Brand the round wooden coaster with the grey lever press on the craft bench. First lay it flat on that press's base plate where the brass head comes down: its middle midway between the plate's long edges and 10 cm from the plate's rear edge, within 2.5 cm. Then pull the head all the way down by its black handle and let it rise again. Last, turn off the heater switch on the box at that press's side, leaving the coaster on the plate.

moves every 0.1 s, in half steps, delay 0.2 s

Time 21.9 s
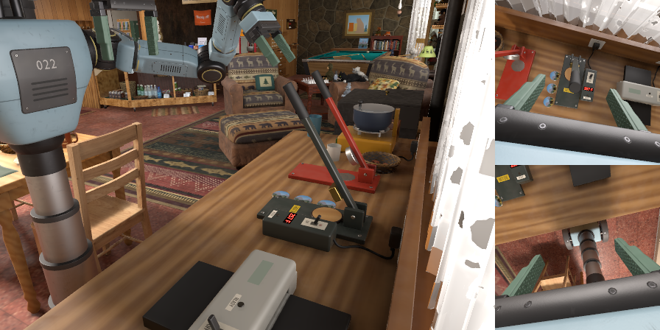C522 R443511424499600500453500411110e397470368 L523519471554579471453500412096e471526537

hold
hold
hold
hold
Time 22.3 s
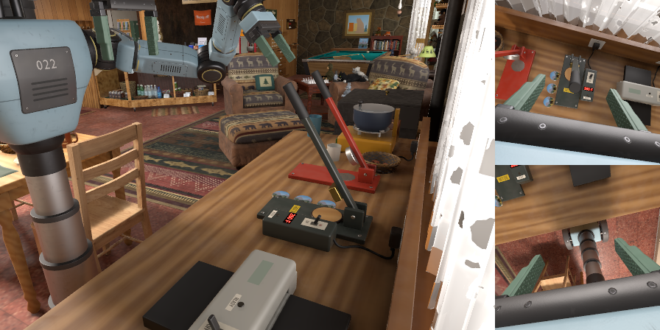C522 R443511424499600500453500411110e397470368 L523519471555579471453500412096e471526537

hold
hold
hold
hold
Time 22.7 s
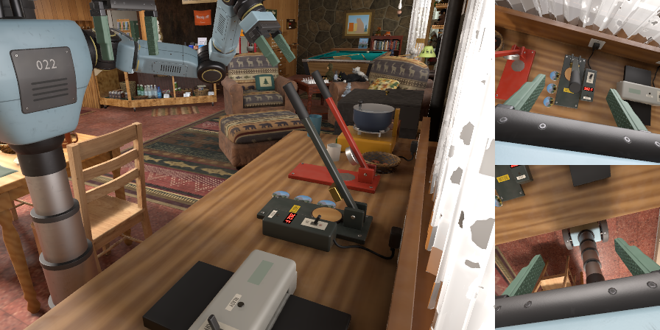C522 R443511424499600500454500411110e397470368 L523519471555579471453500412096e471526537

hold
hold
hold
hold
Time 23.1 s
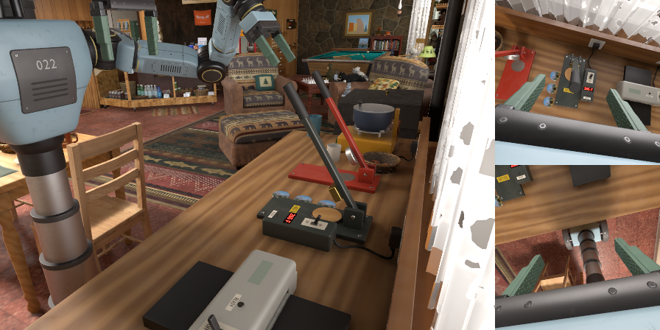C522 R443511424499600500453500411110e397470368 L523519471554579471453500412096e471526537

hold
hold
hold
hold
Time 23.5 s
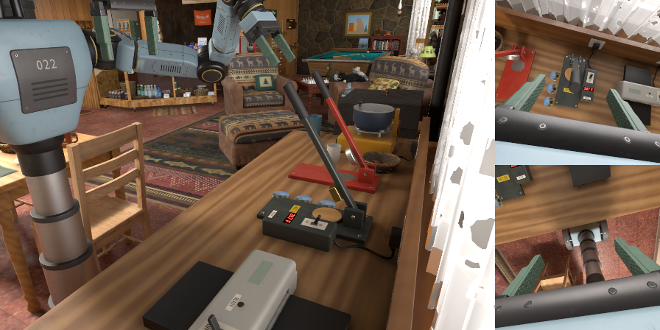C522 R443511424499600500453500411110e397470368 L523519471554579471453500412096e471526537

hold
hold
hold
hold
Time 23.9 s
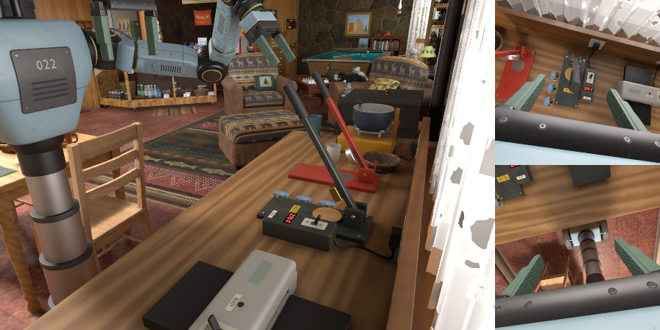C522 R443511424499600500453500411110e397470368 L523519471554579471453500412096e471526537

hold
hold
hold
hold
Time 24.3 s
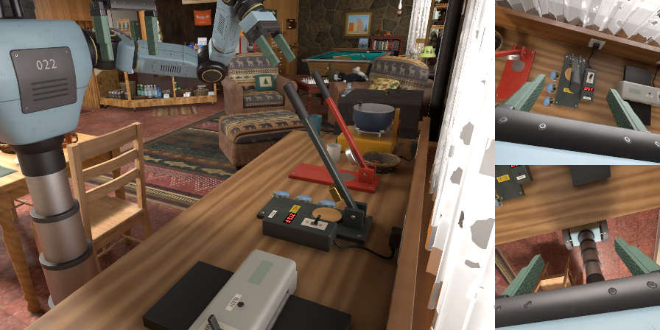C522 R443511424499600500453500411110e397470368 L523519471554579471453500412096e471526537

hold
hold
hold
hold
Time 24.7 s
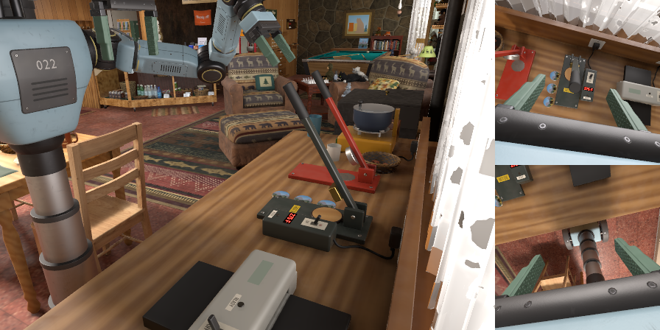C522 R443511424499600500454500411110e397470368 L523519471554579471453500412096e471526537

hold
hold
hold
hold
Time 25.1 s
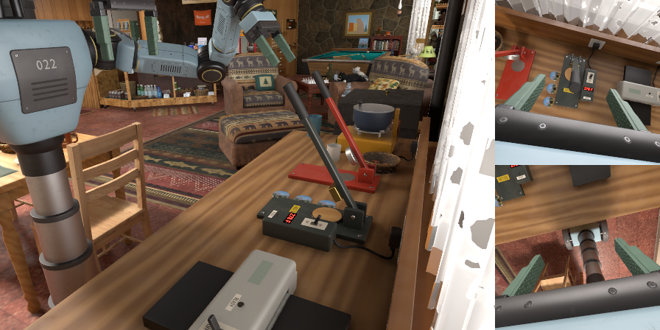C522 R443511424499600500453500411110e397470368 L523519471554579471453500412096e471526537

hold
hold
hold
hold
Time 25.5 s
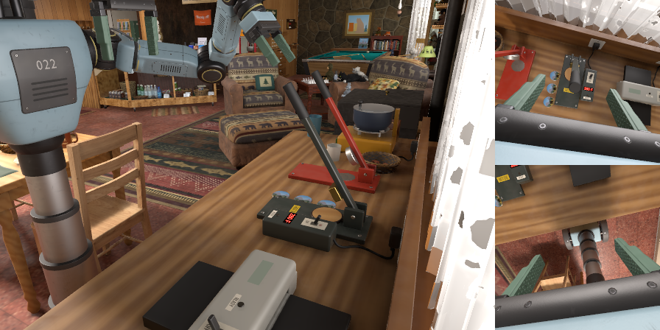C522 R443511424499600500453500411110e397470368 L523519471554579471453500412096e471526537

hold
hold
hold
hold
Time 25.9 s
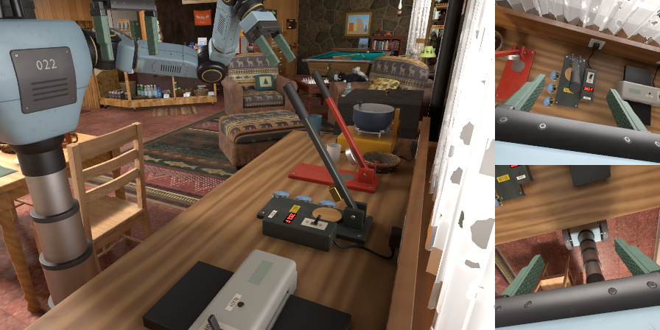C522 R443511424499600500454500411110e397470368 L523519471554579471453500412096e471526537

hold
hold
hold
hold
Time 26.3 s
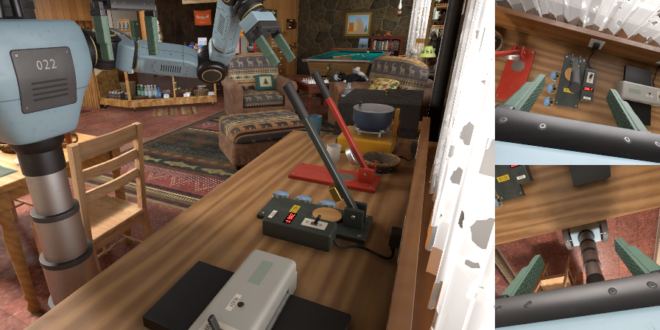C522 R443511424499600500453500411110e397470368 L523519471554579471453500412096e471526537

hold
hold
hold
hold
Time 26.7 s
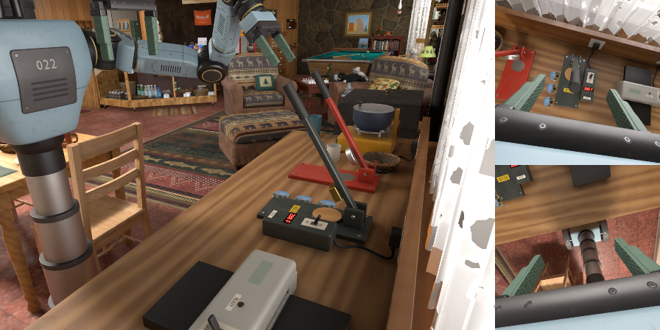C522 R443511424499600500453500411110e397470368 L523519471554579471453500412096e471526537

hold
hold
hold
hold
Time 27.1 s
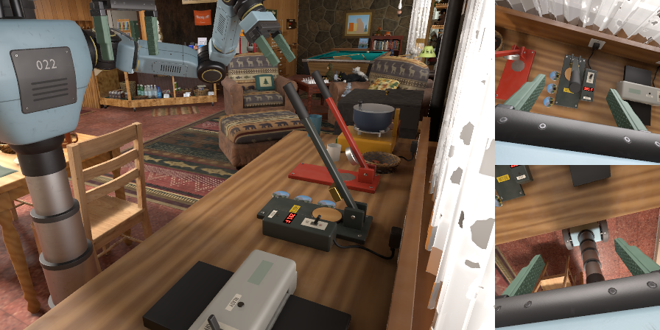C522 R443511424499600500453500411110e397470368 L523519471554579471453500412096e471526537

hold
hold
hold
hold
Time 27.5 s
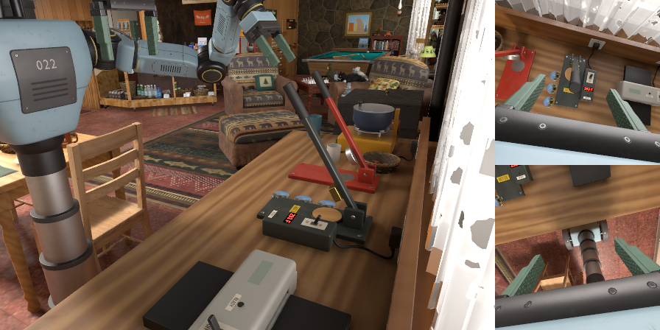C522 R443511424499600500453500411110e397470368 L523519471554579471453500412096e471526537

hold
hold
hold
hold
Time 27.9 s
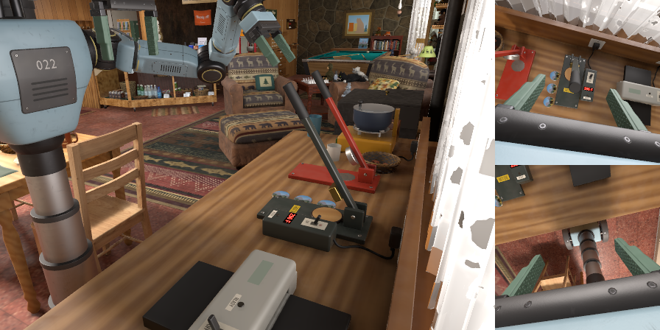C522 R443511424499600500453500411110e397470368 L523519471554579471453500412096e471526537

hold
hold
hold
hold
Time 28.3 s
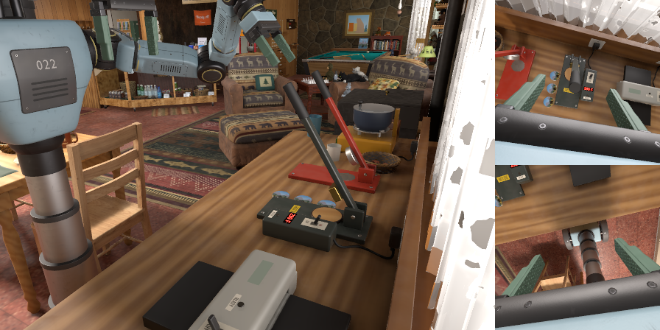C522 R443511424499600500453500411110e397470368 L523519471554579471453500412096e471526537

hold
hold
hold
hold
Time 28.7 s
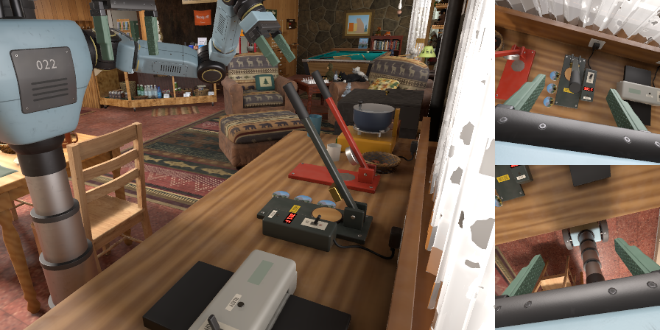C522 R443511424499600500453500411110e397470368 L523519471554579471453500412096e471526537

hold
hold
hold
hold
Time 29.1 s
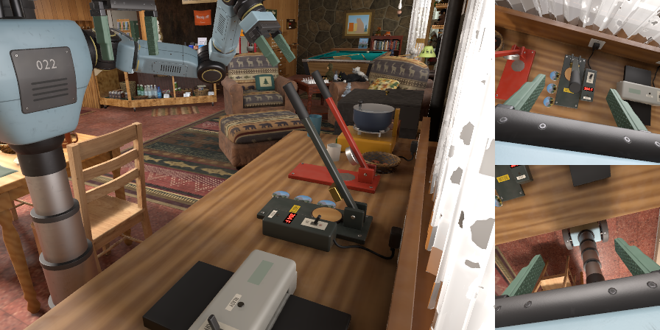C522 R443511424499600500454500411110e397470368 L523519471554579471453500412096e471526537

hold
hold
hold
hold
